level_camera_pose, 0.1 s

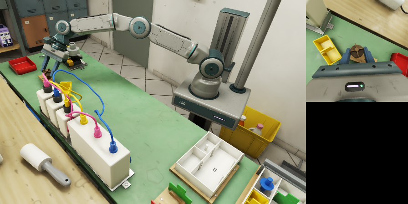R -462 560 887, -37 81 -44, -92 -25 31, 40. Camera 1502, 6 62 78, 100 -9 0
R385640472463581456408475531040

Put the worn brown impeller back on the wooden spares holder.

R385640475460577450411482542036
